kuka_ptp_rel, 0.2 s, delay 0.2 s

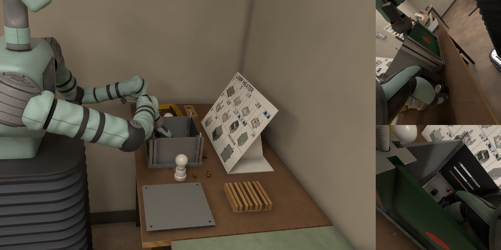R joints 70 7 -73 75 70 -99 113, 455 99 23, -21 1 -98, 98 -1 -21, 12, tips 12 26 104, 19 50 104, 5 51 104. L joints 12 35 -2 104 95 -99 -25, 421 271 16, 9 3 -100, -35 94 0, 15, tips 13 -25 104, 20 -54 105, 4 -52 105. Torso joints 301. Base. Camera 287 -994 708, 22 86 -46, 98 -20 8

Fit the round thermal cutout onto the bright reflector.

R: PTP_REL {A1 0.09, A2 0.18, A3 0.10, A4 0.49, A5 0.27, A6 -0.42, A7 0.32}
R: GRIP(0.3)
R: SET_thumb({thumb_x 0.9, thumb_y 1.0, thumb_z -1.0})
L: PTP_REL {A1 0.17, A2 -0.09, A3 0.68, A4 1.07, A5 0.72, A6 -1.58, A7 1.53}
L: GRIP(0.5)
